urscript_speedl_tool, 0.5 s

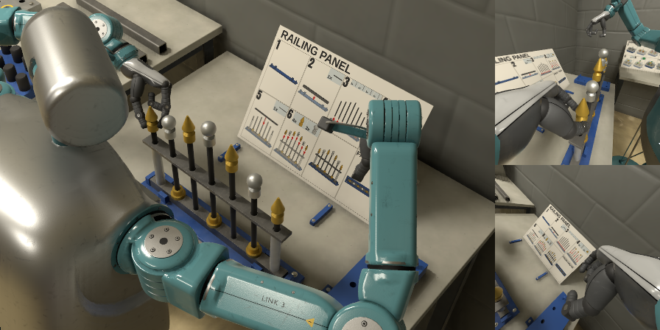R 194 765 733, -16 98 6, 43 1 90, 27, tips 16 18 106, 16 76 108, 6 44 74. L -203 899 979, 0 71 -70, -100 2 2, 8, tips 15 -31 124, 16 -64 125, 7 -45 62. Base. Camera 1117, 0 73 69, 100 0 0

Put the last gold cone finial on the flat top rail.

speedl(in_tool([0.000, 0.000, 0.000, 0.00, 0.00, 0.00]), a=5) # right
rq_move(182) # right
set_thumb([0.000, 0.000, 0.000]) # right
set_index([0.000, 0.000, 0.000]) # right
set_middle([0.000, 0.000, 0.000]) # right
speedl(in_tool([-0.016, 0.000, 0.017, 0.00, -0.02, 0.00]), a=5) # left
rq_move(255) # left
set_thumb([0.000, 0.000, 0.000]) # left
set_index([0.000, 0.000, 0.000]) # left
set_middle([0.000, 0.000, 0.000]) # left
set_base([0.000, 0.000, 0.000])
